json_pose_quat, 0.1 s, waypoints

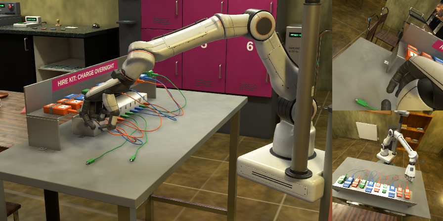R 410 635 916, -4 16 -99, 95 30 0, 7, tips 25 46 154, 25 87 157, 9 62 106, -14 57 94, -30 56 85. Base. Camera -797 1453 1401, 70 -66 -28, -68 -73 0
{"arm": {"position": [0.410, 0.635, 0.916], "rotation": [0.064, -0.590, -0.803, -0.050], "gripper": 0.007, "thumb": [0.025, 0.046, 0.154], "index": [0.025, 0.087, 0.157], "middle": [0.009, 0.062, 0.106], "ring": [-0.014, 0.057, 0.094], "little": [-0.030, 0.056, 0.085]}, "base": [0.000, 0.000, 0.000]}

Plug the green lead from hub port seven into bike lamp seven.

{"arm": {"position": [0.401, 0.648, 0.864], "rotation": [0.074, -0.564, -0.821, -0.050], "thumb": [0.024, 0.046, 0.154], "index": [0.025, 0.086, 0.156], "middle": [0.009, 0.062, 0.105]}, "base": [0.000, -0.001, 0.000]}
